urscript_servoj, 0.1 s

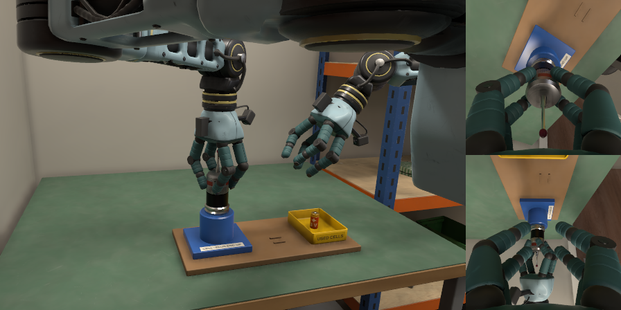R joints 79 46 -90 104 -78 48 56, 476 -26 171, 7 65 -76, -99 10 0, 29, tips 19 -23 131, 19 23 131, -19 23 131, -19 -23 131. L joints 86 33 -95 89 -94 83 -101, 510 126 135, 0 0 -100, -93 -38 0, 16, tips 19 16 129, 19 -17 130, -19 -16 130, -19 16 130. Torso joints 727. Base. Camera -88 381 358, 87 -41 -26, -42 -91 3
servoj([1.3832, 0.8004, -1.5788, 1.8205, -1.3583, 0.8408, 0.9691]) # right
rq_move(188) # right
set_thumb([0.019, -0.023, 0.131]) # right
set_index([0.019, 0.023, 0.131]) # right
set_middle([-0.019, 0.023, 0.131]) # right
set_ring([-0.019, -0.023, 0.131]) # right
servoj([1.5005, 0.5711, -1.6561, 1.5463, -1.6330, 1.4443, -1.7699]) # left
rq_move(218) # left
set_thumb([0.019, 0.016, 0.129]) # left
set_index([0.019, -0.017, 0.130]) # left
set_middle([-0.019, -0.016, 0.130]) # left
set_ring([-0.019, 0.016, 0.130]) # left
set_torso([0.727])
set_base([0.000, 0.000, 0.0000])

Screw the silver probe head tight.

servoj([1.3830, 0.8013, -1.5789, 1.8215, -1.3587, 0.8403, 0.9692]) # right
set_ring([-0.019, -0.024, 0.131]) # right
servoj([1.5055, 0.5716, -1.6589, 1.5463, -1.6272, 1.4432, -2.4697]) # left
rq_move(252) # left
set_thumb([0.018, 0.000, 0.122]) # left
set_index([0.019, 0.011, 0.116]) # left
set_middle([-0.019, 0.009, 0.116]) # left
set_ring([-0.019, -0.009, 0.117]) # left
set_base([0.000, 0.000, 0.0001])
